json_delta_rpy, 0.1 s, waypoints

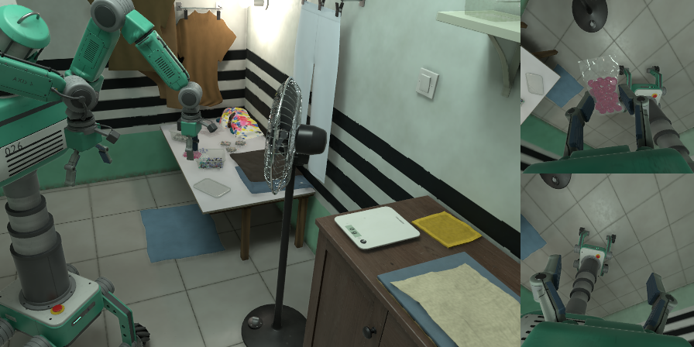R 393 -82 652, 0 0 -100, 0 -100 0, 116. L 436 355 525, 0 0 -100, 23 -97 0, 38. Base. Camera 1166 -831 1232, -32 81 -49, 92 39 5

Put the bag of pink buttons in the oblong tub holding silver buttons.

{"right": {"position": {"x": -0.2, "y": 0.1, "z": 0.1}, "rotation": {"roll": -0.1, "pitch": -0.1, "yaw": 0.0}}, "left": {"position": {"x": -0.1, "y": 0.1, "z": 0.1}, "rotation": {"roll": -0.3, "pitch": -0.3, "yaw": -0.3}}, "base": {"forward": -83.1, "left": 100.0, "turn_left": -0.1}}
